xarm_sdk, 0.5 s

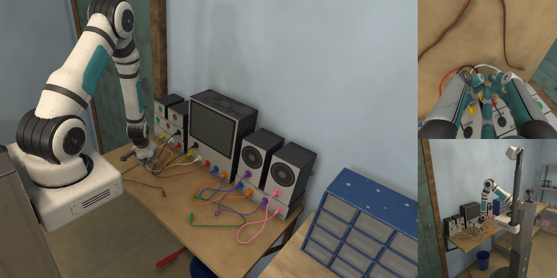R 465 219 77, 34 28 -90, 79 42 44, 15, tips 0 -16 146, 15 -5 147, 9 13 147, -9 12 147, -15 -5 147. Base. Camera -96 -623 853, 63 55 -55, 69 -72 7
arm.set_servo_cartesian([465.3, 219.0, 76.9, 154.0, -4.5, 120.4])
arm.set_gripper_position(80)
arm.move_thumb(0.0, -15.5, 146.3)
arm.move_index(14.9, -4.6, 146.7)
arm.move_middle(9.1, 12.8, 146.7)
arm.move_ring(-8.8, 12.4, 146.8)
arm.move_little(-14.8, -5.1, 146.7)
base.move(0.0, 0.0, 0.0)

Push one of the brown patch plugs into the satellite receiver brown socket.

arm.set_servo_cartesian([475.5, 261.9, 73.2, 156.7, -24.9, 94.5])
arm.set_gripper_position(81)
arm.move_thumb(0.0, -15.6, 146.3)
arm.move_index(15.3, -4.6, 146.9)
arm.move_middle(8.9, 12.7, 146.8)
arm.move_ring(-9.0, 12.8, 146.9)
arm.move_little(-15.2, -5.1, 146.9)
base.move(0.1, 0.1, 0.0)
